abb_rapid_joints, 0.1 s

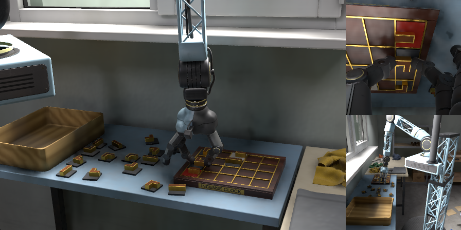R joints 2 58 5 117 -55 -3 -73, 622 54 51, 12 12 -99, -62 79 2, 25, tips 0 -25 176, 30 94 177, 0 23 178, -30 94 177. Torso joints 692. Camera -61 -992 624, 47 82 -33, 86 -51 -3
MoveAbsJ [2.2,58.2,4.9,116.9,-54.8,-3.3,-72.9], vmax, fine, tool0;
g_MoveTo 25.4;
Set_thumb [0.0,-25.4,175.7];
Set_index [30.3,94.3,176.7];
Set_middle [0.0,23.3,177.9];
Set_ring [-30.3,94.3,176.7];
Set_torso [692.1];

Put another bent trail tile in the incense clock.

MoveAbsJ [1.9,58.3,4.7,116.9,-54.8,-3.4,-72.8], vmax, fine, tool0;
g_MoveTo 24.9;
Set_thumb [0.0,-26.4,175.7];
Set_index [30.3,94.2,176.8];
Set_middle [0.0,23.9,178.4];
Set_ring [-30.3,94.1,176.8];
